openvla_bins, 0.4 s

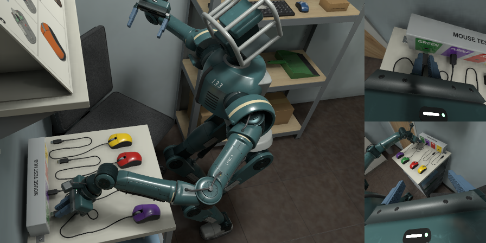R -140 -342 1302, -38 91 -14, -92 -36 13, 110. L -379 275 1088, -77 56 32, -26 -72 65, 15. Base. Camera 1051, 10 -69 -72

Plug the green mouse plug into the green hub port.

128 128 128 128 128 128 255 124 129 128 128 128 128 0 128 128 128
